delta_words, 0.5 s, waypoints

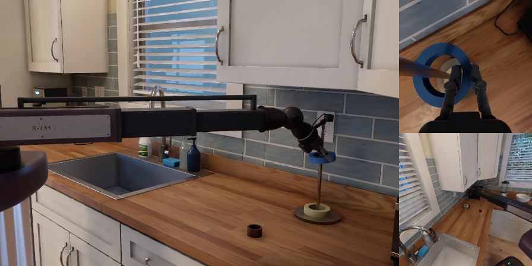R 426 311 1314, 69 69 21, 29 1 -96, 12. Camera 531, 0 17 98, 100 -1 0

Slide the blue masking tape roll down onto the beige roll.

R down 116 tipright 1 close 12
